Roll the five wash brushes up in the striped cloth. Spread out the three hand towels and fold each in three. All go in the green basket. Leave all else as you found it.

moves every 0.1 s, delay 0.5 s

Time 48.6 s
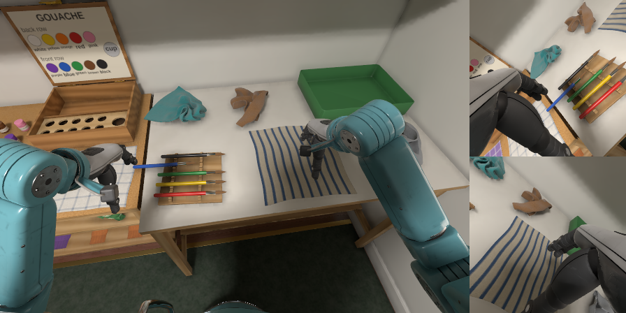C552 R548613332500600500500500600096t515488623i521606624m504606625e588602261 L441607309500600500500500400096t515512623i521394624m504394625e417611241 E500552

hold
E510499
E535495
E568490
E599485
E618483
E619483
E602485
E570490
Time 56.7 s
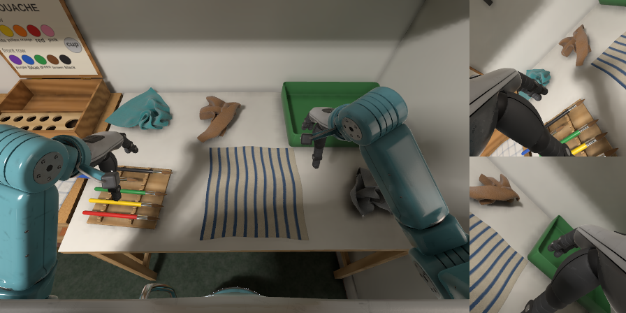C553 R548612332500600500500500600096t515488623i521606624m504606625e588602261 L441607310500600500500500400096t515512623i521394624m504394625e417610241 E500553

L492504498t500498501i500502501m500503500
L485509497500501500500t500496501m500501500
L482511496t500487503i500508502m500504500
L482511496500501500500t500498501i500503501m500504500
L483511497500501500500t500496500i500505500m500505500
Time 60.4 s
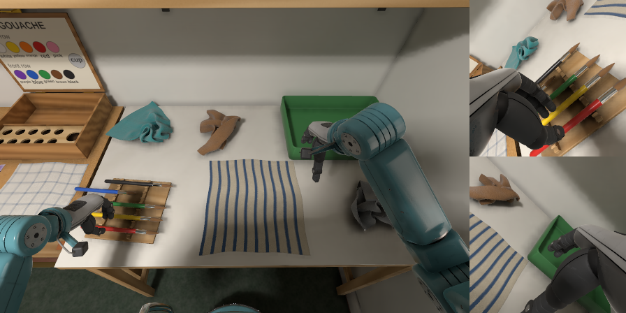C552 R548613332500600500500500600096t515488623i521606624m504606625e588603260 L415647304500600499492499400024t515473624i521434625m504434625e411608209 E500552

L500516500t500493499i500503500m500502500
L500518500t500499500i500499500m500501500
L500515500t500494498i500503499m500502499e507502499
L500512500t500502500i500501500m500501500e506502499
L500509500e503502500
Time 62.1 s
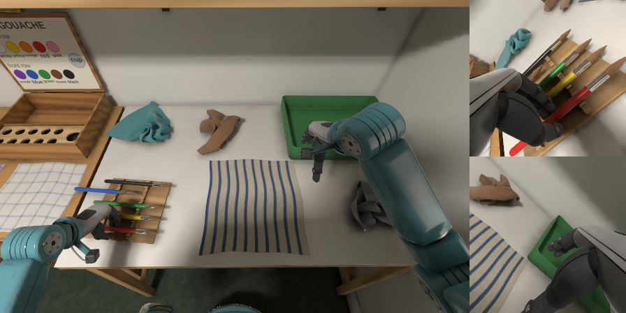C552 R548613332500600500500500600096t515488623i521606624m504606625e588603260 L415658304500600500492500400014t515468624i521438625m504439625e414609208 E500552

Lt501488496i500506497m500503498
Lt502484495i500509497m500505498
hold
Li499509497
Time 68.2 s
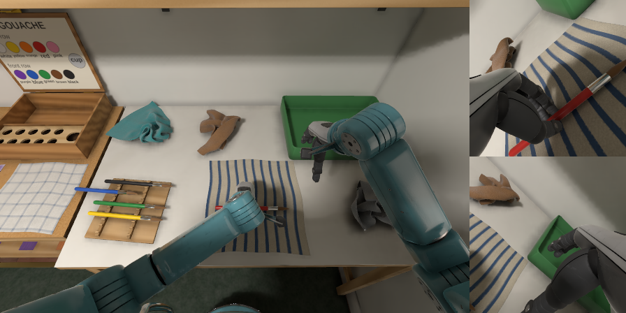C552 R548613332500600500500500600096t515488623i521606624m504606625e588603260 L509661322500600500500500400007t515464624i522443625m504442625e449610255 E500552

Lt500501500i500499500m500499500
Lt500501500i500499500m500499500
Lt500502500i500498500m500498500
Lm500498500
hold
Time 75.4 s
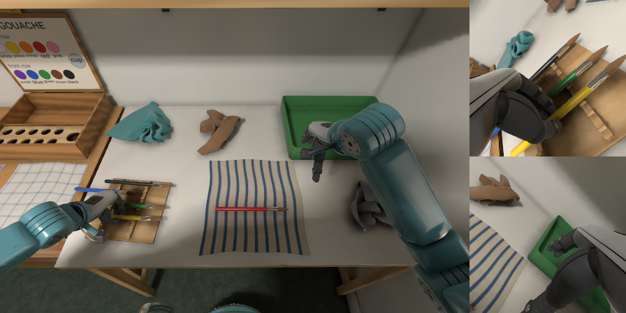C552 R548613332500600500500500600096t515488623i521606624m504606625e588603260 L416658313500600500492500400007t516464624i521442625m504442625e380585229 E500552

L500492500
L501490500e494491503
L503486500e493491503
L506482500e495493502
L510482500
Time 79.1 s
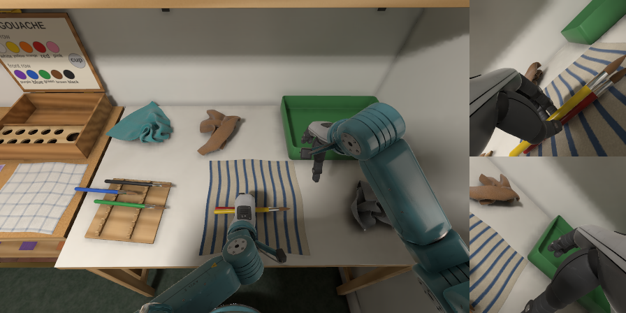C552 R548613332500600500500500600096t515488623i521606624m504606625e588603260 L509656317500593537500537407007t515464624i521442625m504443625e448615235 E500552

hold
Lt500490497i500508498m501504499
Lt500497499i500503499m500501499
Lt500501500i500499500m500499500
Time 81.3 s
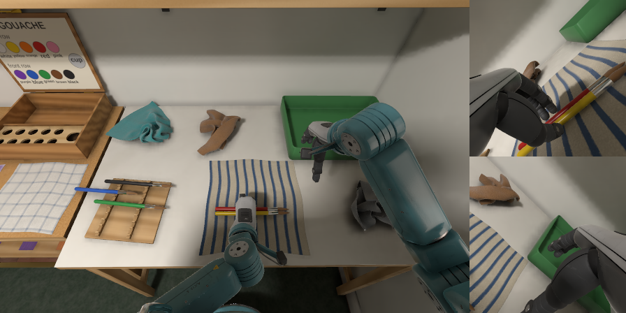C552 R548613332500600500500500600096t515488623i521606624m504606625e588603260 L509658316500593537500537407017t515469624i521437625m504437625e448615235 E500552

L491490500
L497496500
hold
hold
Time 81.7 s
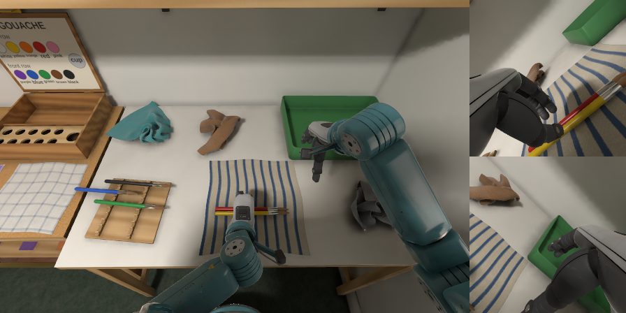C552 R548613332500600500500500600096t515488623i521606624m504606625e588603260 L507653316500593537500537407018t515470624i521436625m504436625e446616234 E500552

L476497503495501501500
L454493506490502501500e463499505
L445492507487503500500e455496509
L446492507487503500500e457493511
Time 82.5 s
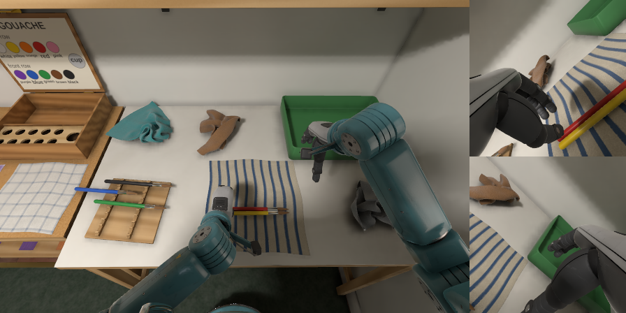C552 R548613332500600500500500600096t515488623i521606624m504606625e588603260 L495648317500595530499530405019t515470624i521436625m504436625e436616234 E500552

L454499505492501501500
L453500505
L452502504499500500500
L451503504
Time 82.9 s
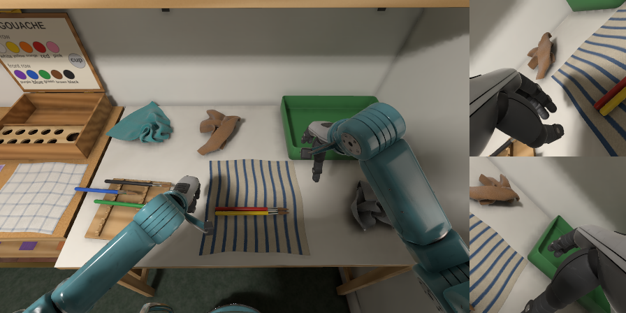C552 R548613332500600500500500600096t515488623i521606624m504606625e588603260 L472645318500599512494512401019t515470624i521436625m504436625e418612239 E500552

L452503504
L454503504e471478492
L459504503
L464505503
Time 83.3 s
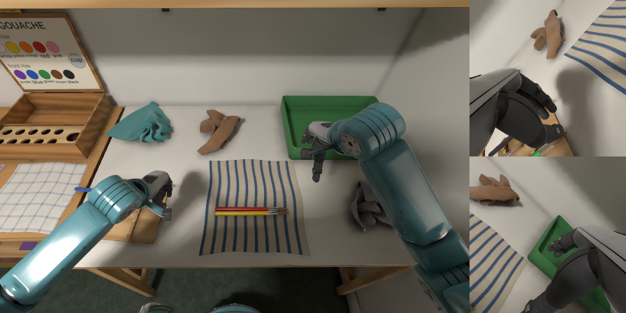C552 R548613332500600500500500600096t515488623i521606624m504606625e588603260 L450645320500600500492500400019t515470624i521436625m504436625e404605240 E500552

L472506502
L480506501
L487510501
L491514500
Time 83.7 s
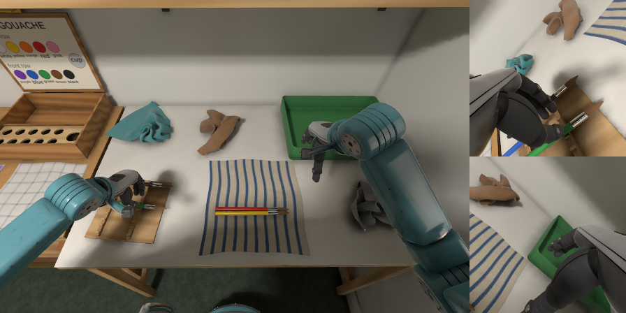C552 R548613332500600500500500600096t515488623i521606624m504606625e588603260 L430646322500600500492500400019t515470624i521436625m504436625e391596236 E500552

L495516500
L497516500
L499513500
L500510500
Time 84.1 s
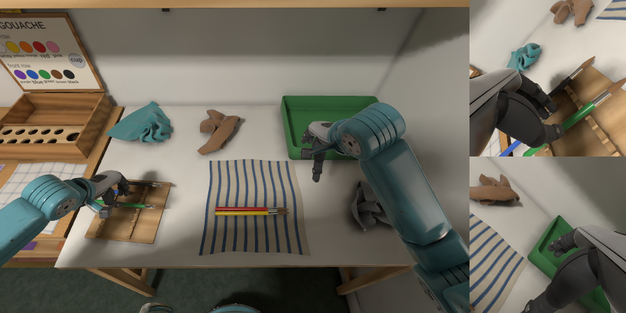C552 R548613332500600500500500600096t515488623i521606624m504606625e588603260 L419649323500600500492500400019t515470624i521436625m504436625e385591234 E500552

L500506500
L500504500
hold
L500501500
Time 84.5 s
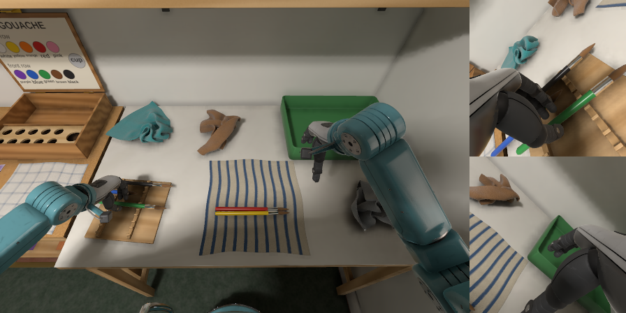C552 R548613332500600500500500600096t515488623i521606624m504606625e588603260 L417655323500600499492499400019t515470624i521436625m504436625e386592234 E500552

hold
hold
Lt500496500i500505500m500505500
hold
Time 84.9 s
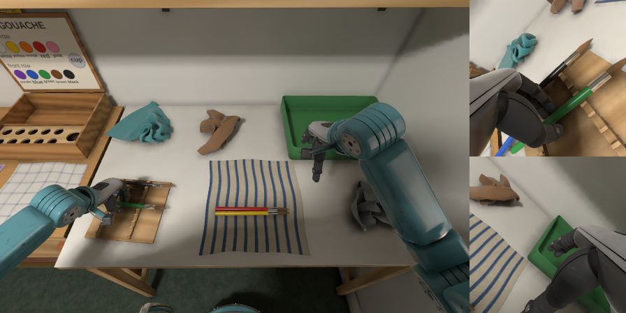C552 R548613332500600500500500600096t515488623i521606624m504606625e588603260 L417658323500600500492500400019t515470624i521436625m504436625e387593234 E500552

Lt500496500i500505500m500505500
Lt500497500i500505500m500505500
Lt500497500i500505500m500505500
Lt500501500i500501500m500501500
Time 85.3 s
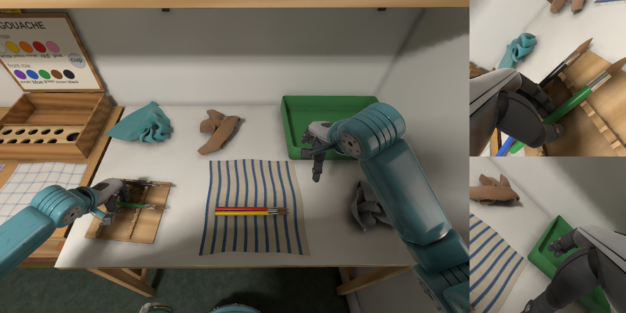C552 R548613332500600500500500600096t515488623i521606624m504606625e588603260 L417658323500600500492500400019t515470624i521436625m504436625e387593233 E500552

Lt501494498i500504498m500501498
Lt501488496i500507497m501503498
Lt502484495i499509497m501505498
hold
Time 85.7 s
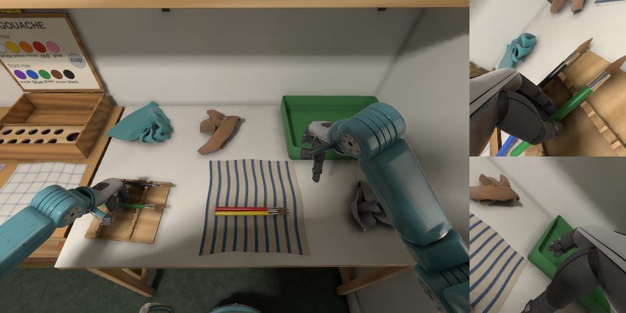C552 R548613332500600500500500600096t515488623i521606624m504606625e588603260 L417658323500600500492500400010t515467624i521441626m504442626e387593234 E500552

Li499510496
Lm500506498
Lm500506497
hold
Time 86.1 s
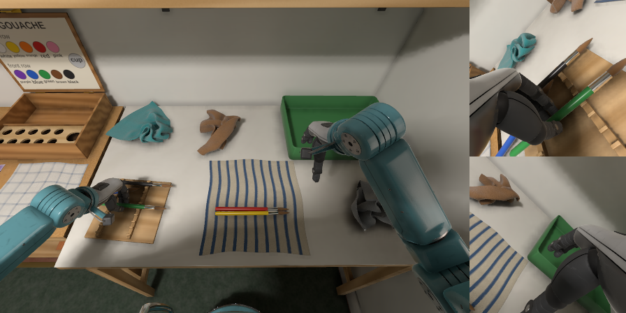C552 R548613332500600500500500600096t515488623i521606624m504606625e588603260 L417658323500600500492500400007t515466624i521443625m504443625e387593234 E500552

hold
hold
L500498500
L500495500
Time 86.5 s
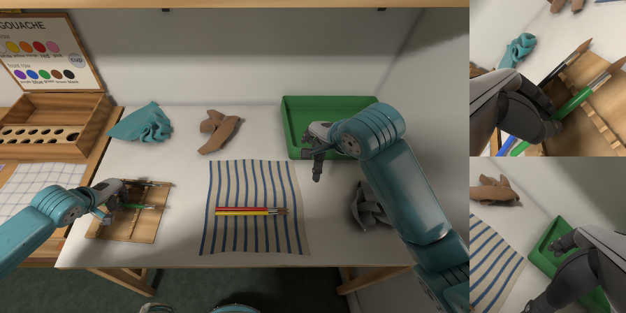C552 R548613332500600500500500600096t515488623i521606624m504606625e588603260 L417658323500600500492500400007t515465624i521443625m504443625e387593234 E500552

L500492500
L500490499
L503486500
L507482500
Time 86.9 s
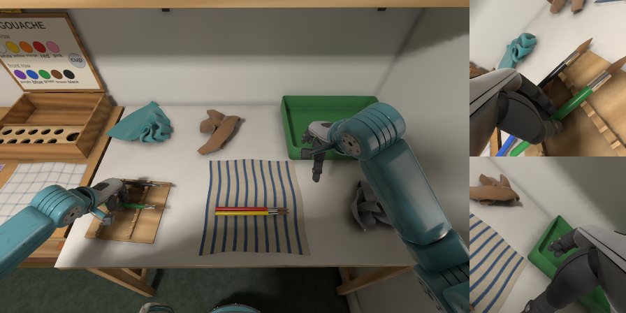C552 R548613332500600500500500600096t515488623i521606624m504606625e588603260 L417658323500600500492500400007t515465624i521443625m504443625e387593234 E500552

L511481501
L514484500
L520489499502500500500
L526494498505499499500
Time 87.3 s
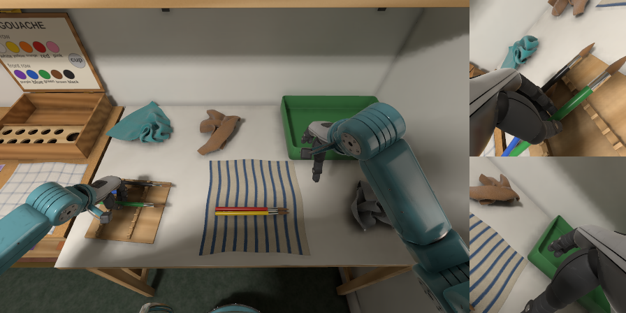C552 R548613332500600500500500600096t515488623i521606624m504606625e588603260 L417654323500600500492500400007t515465624i521443625m504443625e386592233 E500552

L533497497506499499500
L539498496505499500500
L544498495505499500500
L548498494506499500500
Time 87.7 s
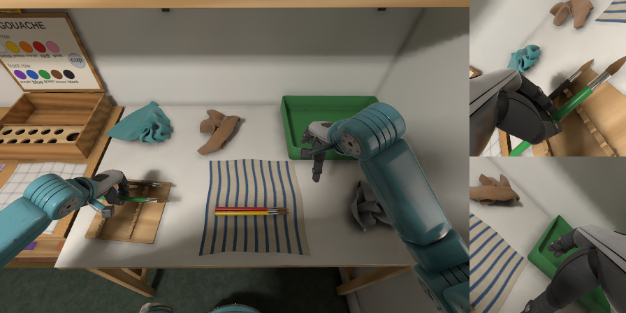C552 R548613332500600500500500600096t515488623i521606624m504606625e588603260 L422647323500600500492500400007t515465624i521443625m504443625e386592234 E500552

L550498494506498500500
L550499494506498500500
L548499494506499499500e535517497
L546500494506499499500e533513497
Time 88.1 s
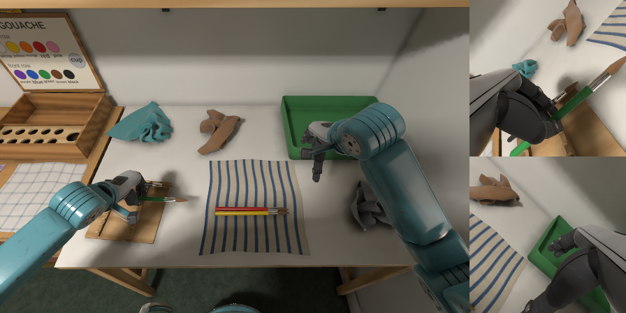C552 R548613332500600500500500600096t515488623i521606624m504606625e588603260 L437645322500600508493508401007t515465624i521443625m504443625e393599233 E500552

L544502494505499500500
L544503494505499500500
L546505494505499500500e536509498
L547506494504499500500e529505506
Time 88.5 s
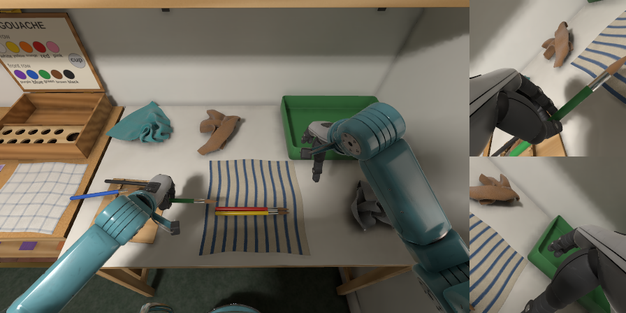C552 R548613332500600500500500600096t515488623i521606624m504606625e588603260 L458645320500599517496517402007t515465624i521443625m504443625e408609231 E500552

L546508494504499499500e527503507
L544509494505500499500e530503502
L540509494505500500500e531502498
L534510495505499500500e528500498
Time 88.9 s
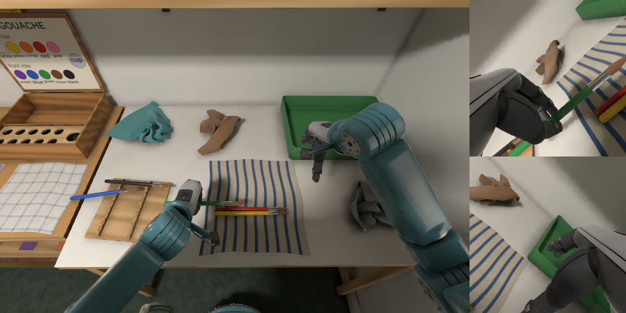C552 R548613332500600500500500600096t515488623i521606624m504606625e588603260 L477646317500597524498524403007t515465624i521443625m504443625e423614230 E500552

L527510496505499499500e521499499
L519509497504499499500
L511508499
L507508500501500500500
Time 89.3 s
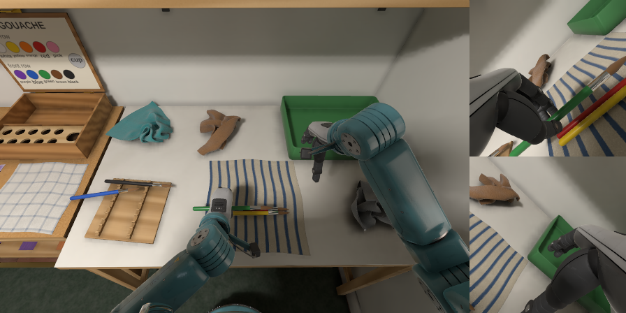C552 R548613332500600500500500600096t515488623i521606624m504606625e588603260 L497649315500595531499531405007t515465624i521443625m504443625e437616231 E500552

L505508500
L503508500
L502508500t500485495i500509497m500504498
L502508500
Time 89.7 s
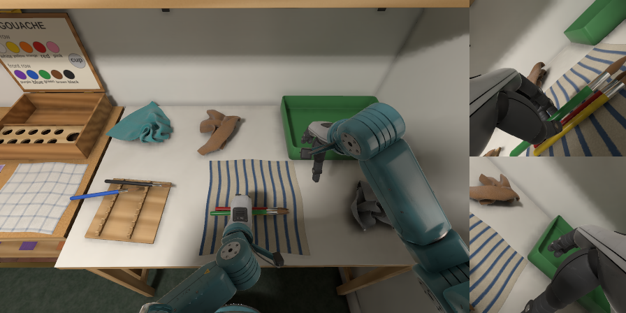C552 R548613332500600500500500600096t515488623i521606624m504606625e588603260 L506653314500593537501537407007t515465624i521443625m504443625e446616231 E500552

L502508500e500500504
L502507500e498500507
L500504500
hold
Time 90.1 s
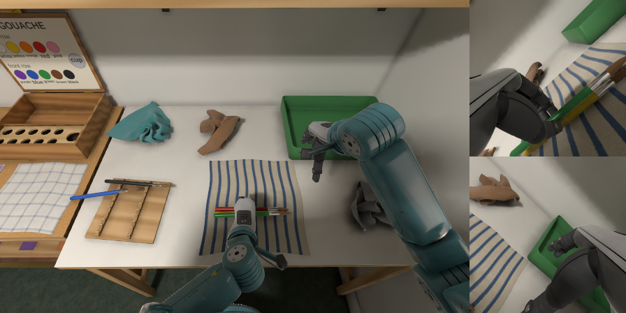C552 R548613332500600500500500600096t515488623i521606624m504606625e588603260 L509656314500593538501538407007t515465624i521443625m504443625e448616231 E500552

hold
Lt501489496i499507497m500504498
Lt500496499i500502499m500501499
Lt500501500i500499500m500499500
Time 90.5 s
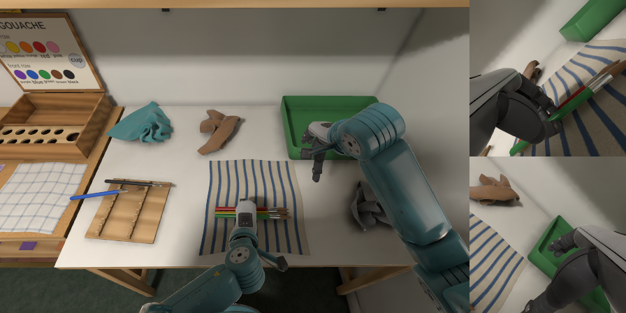C552 R548613332500600500500500600096t515488623i521606624m504606625e588603260 L509659314500593538501538407007t515465624i522443625m504442625e448615233 E500552

Lt500501500i500499500m500499500
Lt500502500i500498500m500498500
Lt500502500i500498500m500498500
Lt500502500i500498500m500498500
Li500497500m500498500
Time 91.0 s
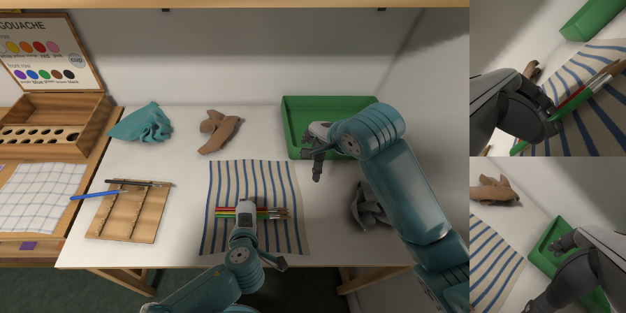C552 R548613332500600500500500600096t515488623i521606624m504606625e588603260 L509660314500593537501537407007t515465624i521443625m504442625e448615233 E500552

Lt501500500m500498500
Lt501500500
hold
hold
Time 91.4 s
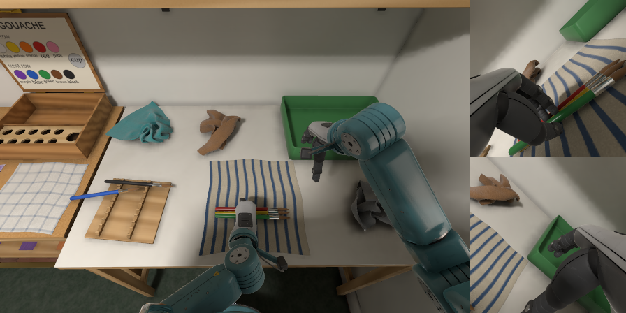C552 R548613332500600500500500600096t515488623i521606624m504606625e588603260 L509660314500593537501537407012t514468624i522441625m504440625e448615233 E500552

L500498499
L500496498t500501500i499499500
L500494497
L500492498i500499500m500499500
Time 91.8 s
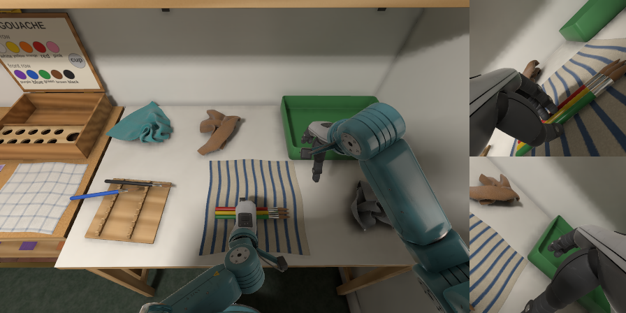C552 R548613332500600500500500600096t515488623i521606624m504606625e588603260 L509660314500593537501537407016t515469624i522438625m504437625e448615233 E500552

L497489499
L493487499t500501500i500499500m500499500
L489484499m500499500
L487484499
L491490500
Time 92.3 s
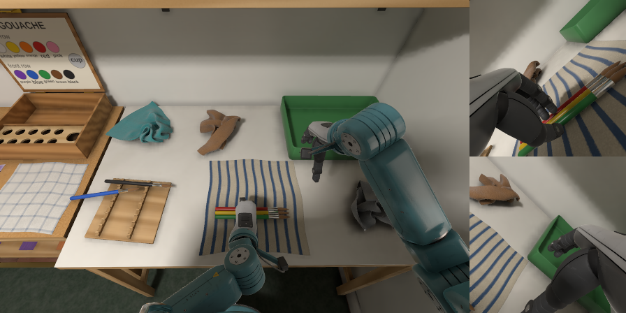C552 R548613332500600500500500600096t515488623i521606624m504606625e588603260 L509658313500593537500537407017t515469624i521437625m504437625e448616232 E500552

hold
L500499501
hold
L497499500
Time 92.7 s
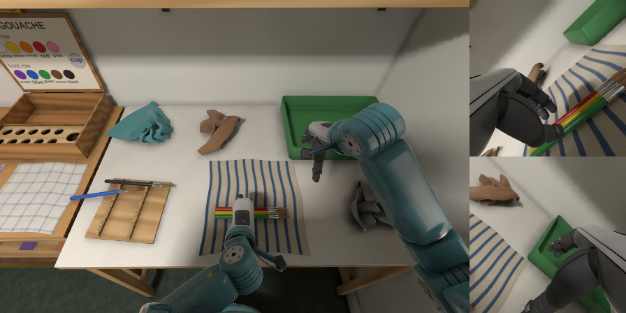C552 R548613332500600500500500600096t515488623i521606624m504606625e588603260 L507652313500593538500538407019t515470624i521436625m504436625e445616231 E500552

L480496502497500500500
L461492505495500500500e469499502
L452490507494500500500e461498504
L450490507494500500500e461496503
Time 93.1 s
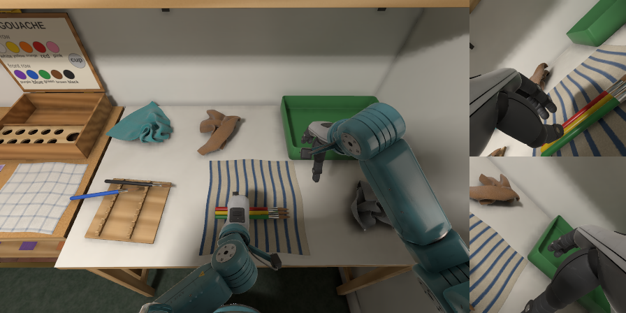C552 R548613332500600500500500600096t515488623i521606624m504606625e588603260 L504650313500593537500537407019t515470624i521436625m504436625e444616230 E500552

L451491506494500500500e462493502
L451492506494500500500t500501500e461490503
L450492507494500500500e461488504
L450493507494499500500e461486504
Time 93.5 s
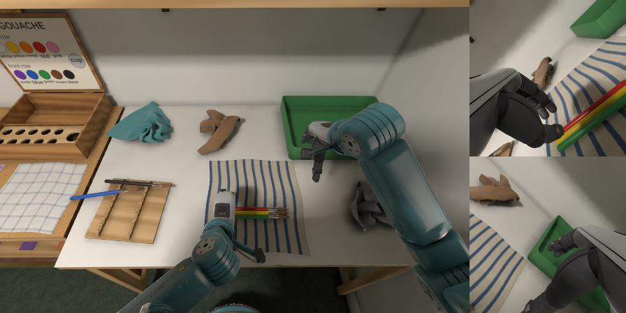C552 R548613332500600500500500600096t515488623i521606624m504606625e588603260 L493647314500594533501533406019t515470624i521436625m504436625e437616230 E500552

L450494506495499500500
L450495505495498500500i500499500m500499500
L449496505494497500500
L449495506494497500500
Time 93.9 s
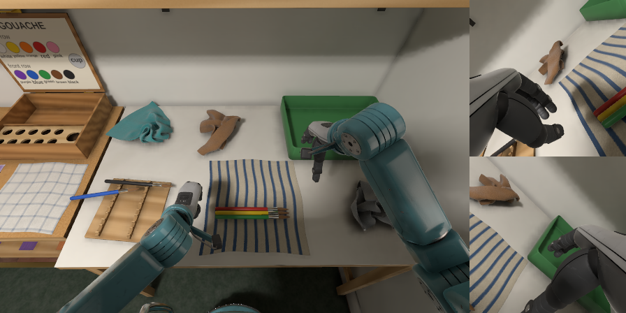C552 R548613332500600500500500600096t515488623i521606624m504606625e588603260 L472644316500597524500524403020t515471624i521436625m504436625e420613231 E500552

L449495506494497500500
L449496505494497500500t500501500
L449497505495497500500e469472501
L448498505495497500500e471470501
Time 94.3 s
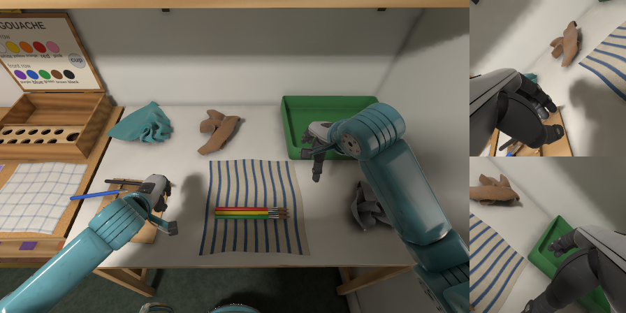C552 R548613332500600500500500600096t515488623i521606624m504606625e588603260 L451641318500599517502517401021t515471624i521435625m504435625e404606232 E500552

L448498505494497500500
L451498505494497500500
L469498503
hold
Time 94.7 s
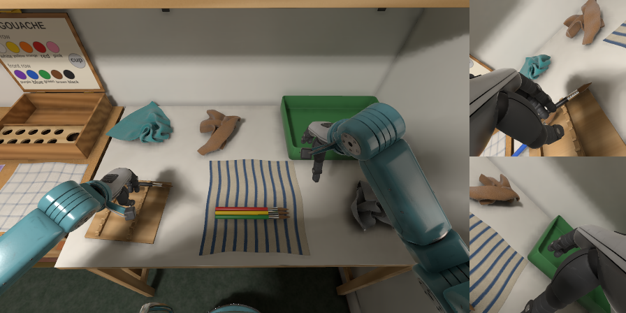C552 R548613332500600500500500600096t515488623i521606624m504606625e588603260 L429639320500600508507508401021t515471624i521435625m504435625e390596232 E500552

hold
hold
hold
L487510508500500498500
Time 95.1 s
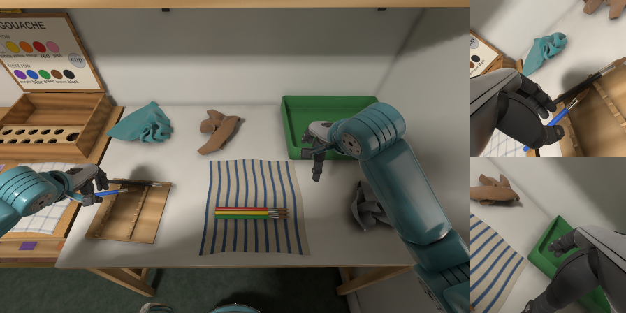C552 R548613332500600500500500600096t515488623i521606624m504606625e588603260 L408639322500600500511500401022t515472624i521435625m504435625e379584232 E500552

L475519516500500496500
L472521518501500496500
L476519516501500496500
L483518513501500496500
